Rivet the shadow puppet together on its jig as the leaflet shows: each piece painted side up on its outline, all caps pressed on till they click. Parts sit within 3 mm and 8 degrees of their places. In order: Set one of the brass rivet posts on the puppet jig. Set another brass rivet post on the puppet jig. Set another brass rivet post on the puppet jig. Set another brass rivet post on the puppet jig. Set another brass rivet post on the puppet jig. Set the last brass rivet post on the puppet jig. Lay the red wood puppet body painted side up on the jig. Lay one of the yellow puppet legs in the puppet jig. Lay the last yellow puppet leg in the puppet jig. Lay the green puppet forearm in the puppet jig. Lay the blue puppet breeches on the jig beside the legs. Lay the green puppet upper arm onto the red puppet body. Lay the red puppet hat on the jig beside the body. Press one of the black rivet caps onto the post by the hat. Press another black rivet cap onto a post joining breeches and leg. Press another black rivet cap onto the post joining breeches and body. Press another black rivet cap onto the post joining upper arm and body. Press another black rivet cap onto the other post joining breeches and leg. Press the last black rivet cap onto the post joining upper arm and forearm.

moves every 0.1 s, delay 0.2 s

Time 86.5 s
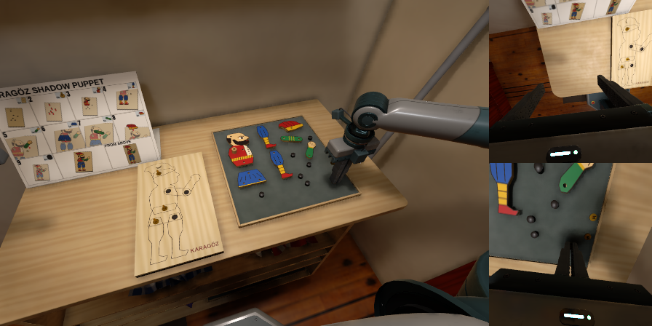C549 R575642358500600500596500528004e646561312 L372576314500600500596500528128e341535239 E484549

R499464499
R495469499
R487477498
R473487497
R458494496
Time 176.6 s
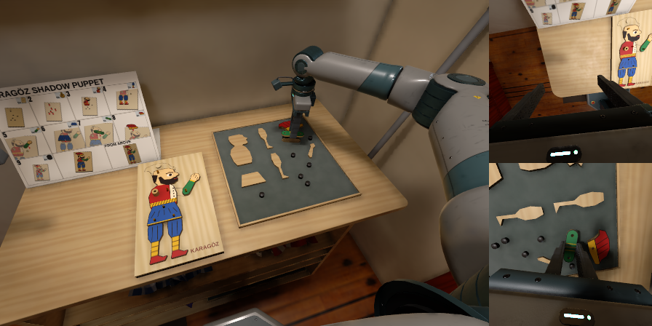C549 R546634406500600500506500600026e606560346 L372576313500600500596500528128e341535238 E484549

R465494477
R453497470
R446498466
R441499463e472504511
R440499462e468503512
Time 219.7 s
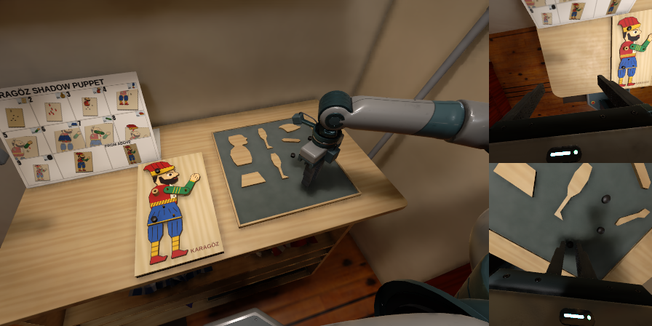C549 R554642356500600500575500567024e633566326 L372577314500600500596500528128e341535239 E484549

hold
hold
hold
hold
R500500500500500500476
hold
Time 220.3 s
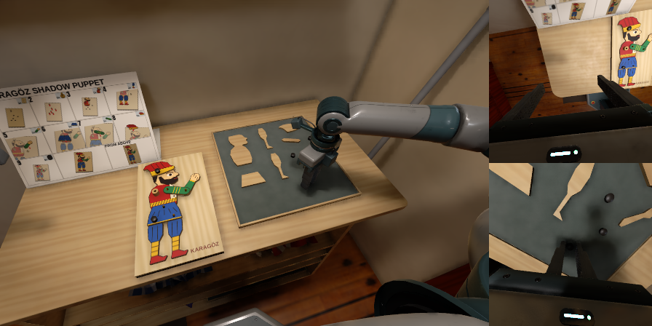C549 R554645356500600500575500567024e633567326 L372577314500600500596500528128e341535239 E484549

hold
hold
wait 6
R500490499e499494502
R500480499e499488503
R500469499e499486503
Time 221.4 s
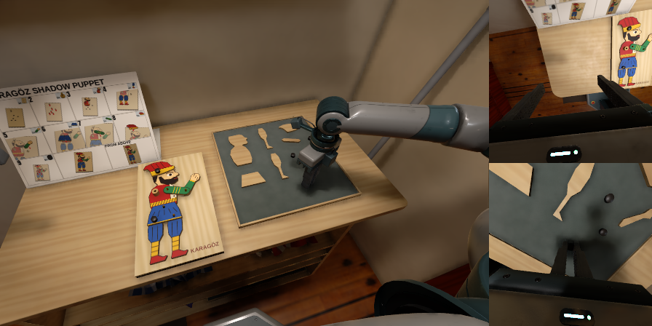C549 R553644356500600500575500567014e633566326 L372577314500600500596500528128e341535239 E484549

R500465499e499486503
R495470498
R488478497
R473487494
R460494491
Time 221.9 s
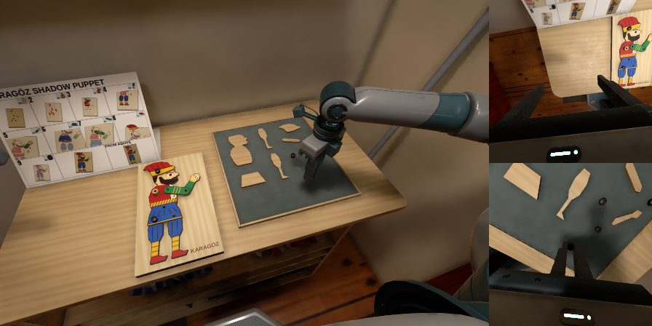C549 R552634355500600500575500567014e633562328 L372577314500600500596500528128e341535239 E484549

R447498487
R439499486
R434499484e442509537
R432499484e437508536
R432499484
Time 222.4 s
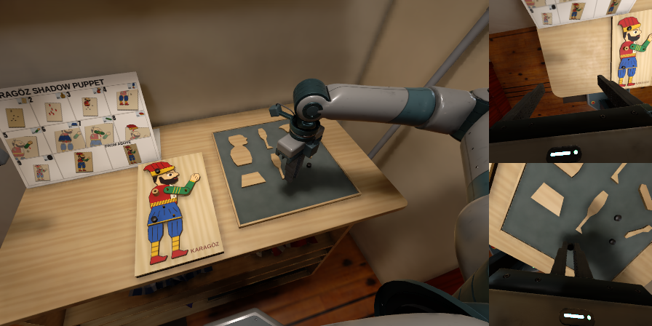C549 R533632351500600500575500567014e617565339 L372577314500600500596500528128e341535239 E484549

R432499484
R431499485
R432499484
R432499484
R432499484
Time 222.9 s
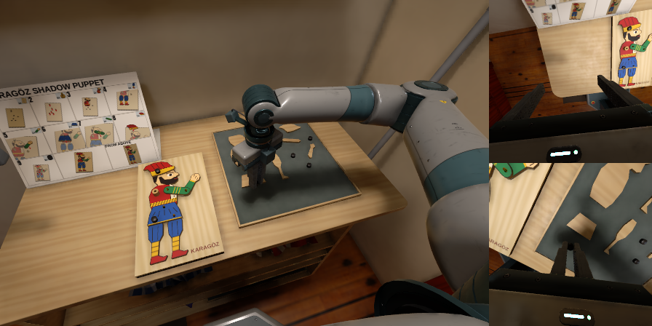C549 R506632345500600500575500567014e590568351 L372577314500600500596500528128e341535238 E484549

R432499484e429502511
R432499484
R432499484
R433499484
R433499485
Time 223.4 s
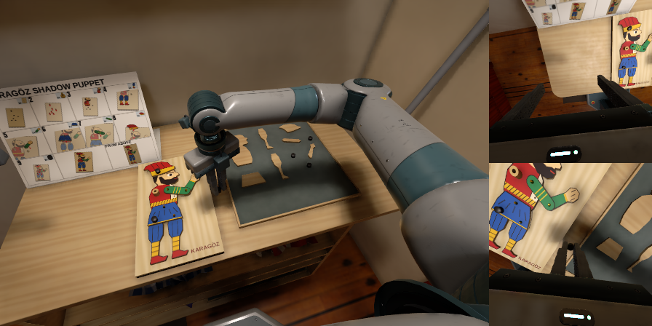C549 R479632339501600500575500567014e562569355 L372577313500600500596500528128e342535238 E484549

R433499485
R436504485
R442508486
R455511489
R468511492
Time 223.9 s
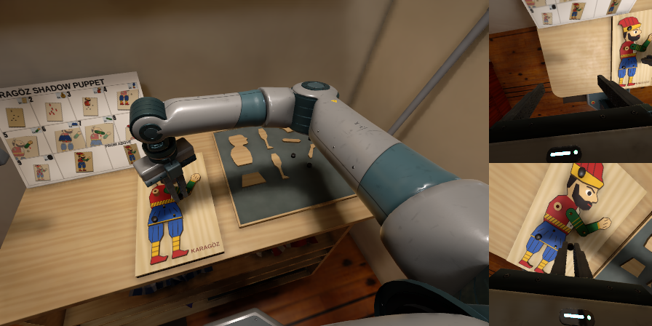C549 R453633333501600500575500567014e536571352 L372577314500600500596500528128e342535239 E484549

R482508495
hold
hold
hold
hold
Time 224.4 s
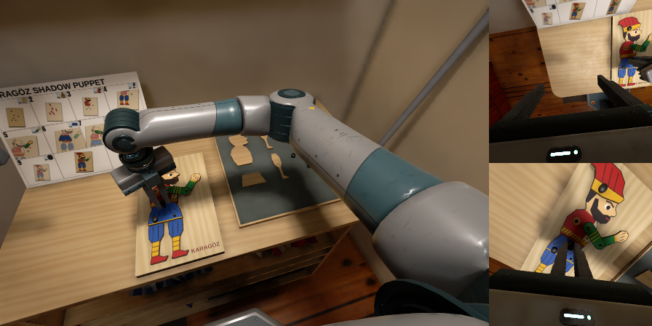C549 R445637331500600500575500567014e528573349 L372577314500600500596500528128e342535239 E484549

hold
hold
R502499500
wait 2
R502501500
R502503500
R502504499
R501505499
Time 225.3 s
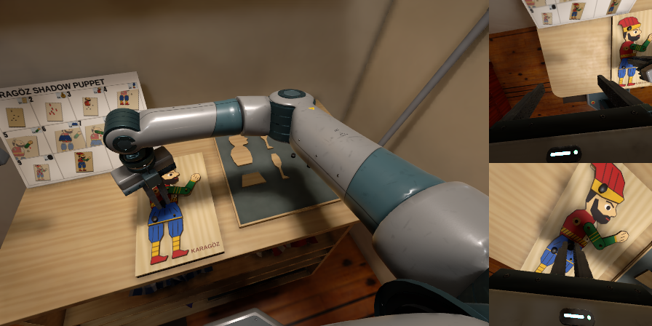C549 R445637331500600500575500567014e528573349 L372577314500600500596500528128e342535239 E484549

R501505499
R501505499
R501506500
R501506500
R501506500
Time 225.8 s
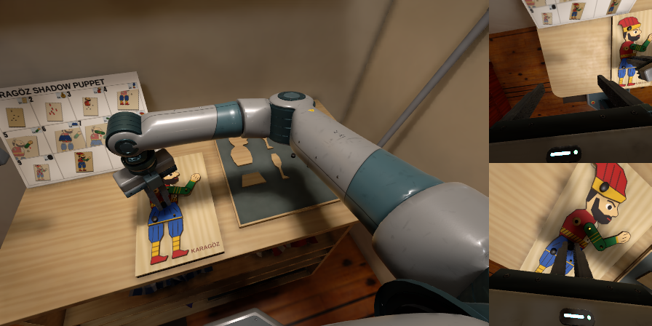C549 R445639331500600500575500567014e528574349 L372577314500600500596500528128e342535239 E484549

R501505499
R502502500
R502500500
hold
hold
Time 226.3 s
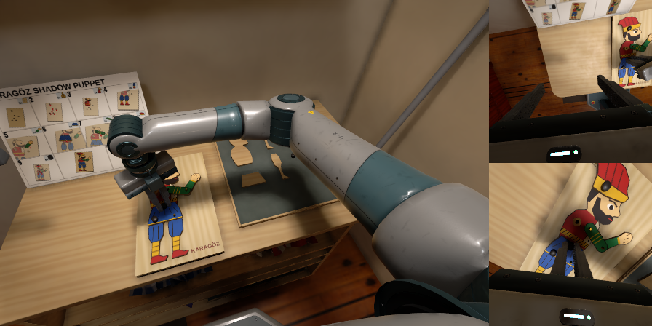C549 R445640332500600500575500567014e528575349 L372577314500600500596500528128e342535239 E484549

hold
R501499499
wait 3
R501499499500500500515
R501499499500500500509
hold
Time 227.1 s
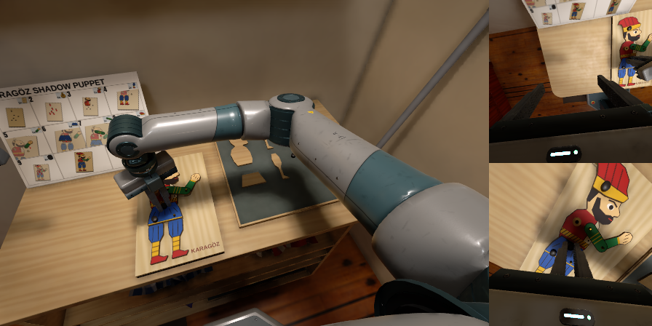C549 R445640331500600500575500567014e528575349 L372577314500600500596500528128e342535239 E484549

hold
hold
R501495500
R502489500
R502483500
R502479500
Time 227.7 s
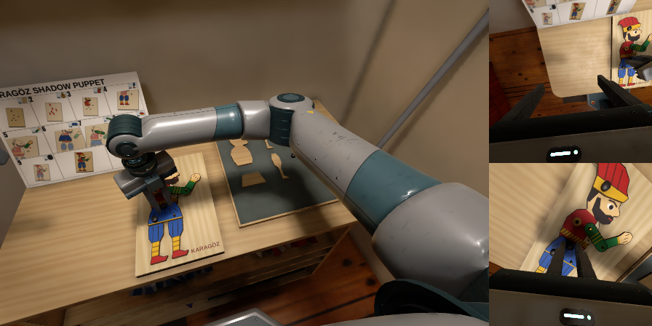C549 R445639331500600500575500567023e528574349 L372577314500600500596500528128e342535239 E484549

R505480502
R510484505
R523490511500501500500
R536495517
R549498525500502500500
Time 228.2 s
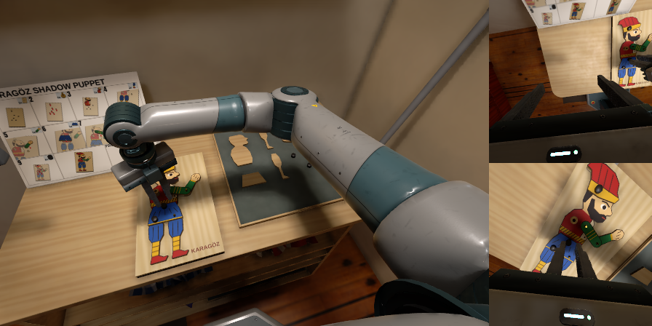C549 R448633333500600500575500567023e531571350 L372577314500600500596500528128e342535239 E484549

R557499529
R562499532500502500500
R564499533e563496506
R565499533e565493504
R566499533500501499500
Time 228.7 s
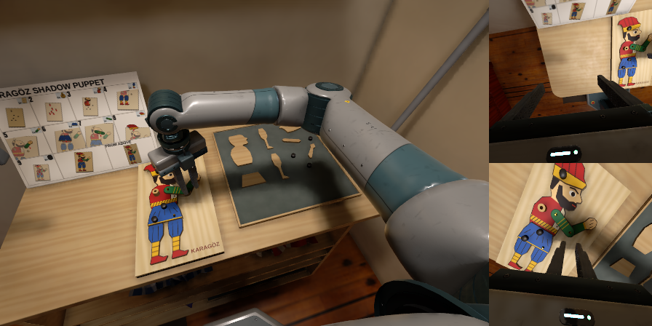C549 R468633344499600500576500565023e553571354 L372577313500600500596500528128e342535238 E484549

R566499533500502499500
R566499533
R566499534500502500500
R566500534
R566500534
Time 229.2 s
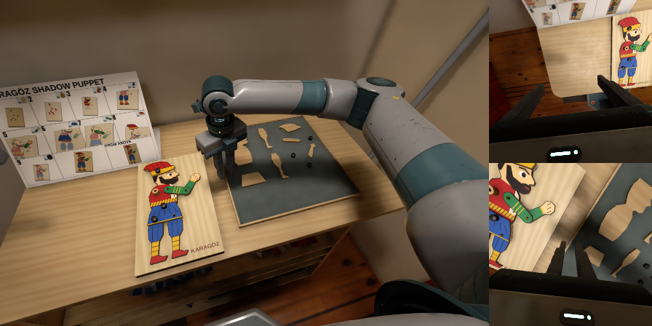C549 R493632358500600500577500563023e578568354 L372576313500600500596500528128e342535238 E484549

R566499533500501500500
R566499533500502500500e552491483
R566499534
R566499534500502499500
R565499533
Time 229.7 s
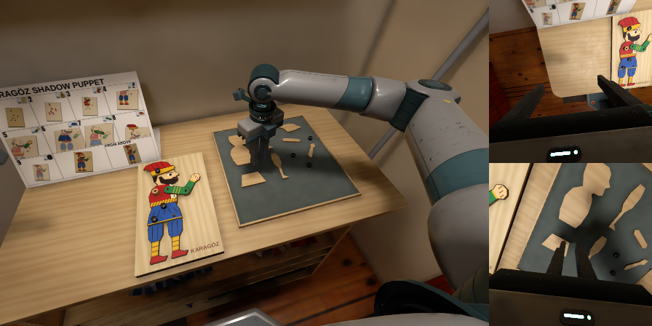C549 R518633372499600500579501562023e601566348 L372577313500600500596500528128e341535238 E484549

R562502531501502499500
R557507529
R547510523
R534511517500501500500
R521508510500501500500
